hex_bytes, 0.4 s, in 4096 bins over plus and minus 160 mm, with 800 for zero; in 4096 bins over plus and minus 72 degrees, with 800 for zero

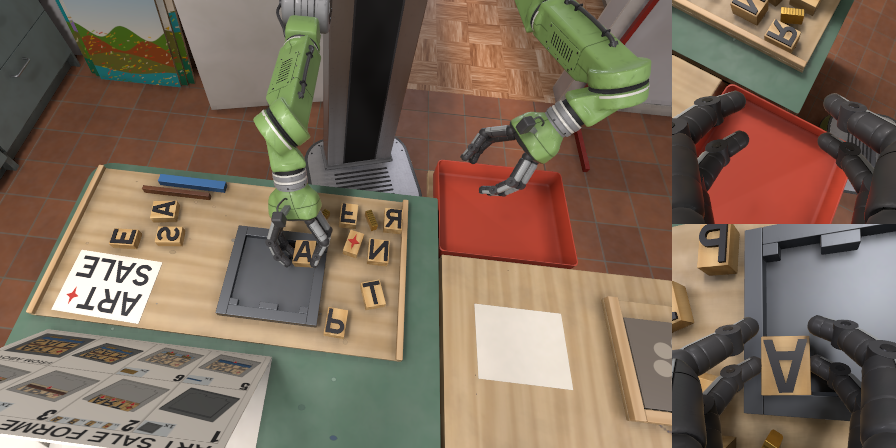R -46 704 304, 11 83 -55, -97 21 11, 37, tips 18 -27 146, 18 27 147, -18 28 147, -18 -26 146. L 300 622 449, -63 76 -15, -33 -8 94, 60, tips 18 38 146, 18 -38 147, -18 -38 147, -18 38 147. Base. Camera 751, 2 88 47, 100 -3 0

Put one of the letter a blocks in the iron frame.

80080080080080080098980079E7FF800857808800862810800781802800800800800800800855800800800800800800800800800800800800800800800
